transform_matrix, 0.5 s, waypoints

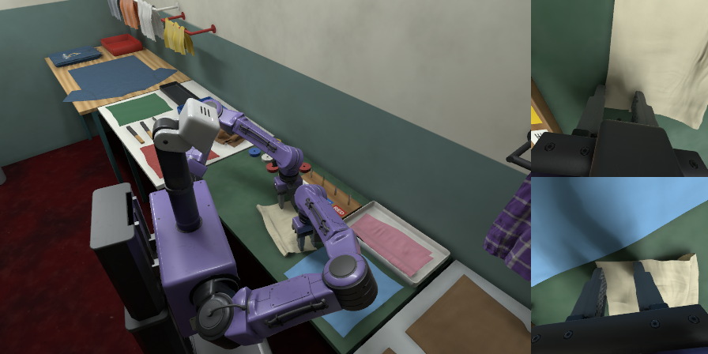R 401 -2 14, 0 0 -100, -100 1 0, 37. L 415 203 14, -3 1 -100, -100 5 3, 37. Base. Camera 47 -633 887, 25 73 -63, 94 -35 -3
right matrix: -0.015 -1.000 -0.001 0.401 -1.000 0.015 -0.002 -0.002 0.002 0.001 -1.000 0.014; gripper: 0.037
left matrix: -0.049 -0.998 -0.032 0.415 -0.999 0.048 0.006 0.203 -0.004 0.032 -0.999 0.014; gripper: 0.037
base: 0.000 0.000 0.000

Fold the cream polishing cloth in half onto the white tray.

right matrix: -0.016 -1.000 0.000 0.400 -1.000 0.016 -0.001 -0.002 0.001 0.000 -1.000 0.011; gripper: 0.034
left matrix: -0.049 -0.998 -0.042 0.415 -0.999 0.049 0.002 0.203 0.000 0.042 -0.999 0.012; gripper: 0.033
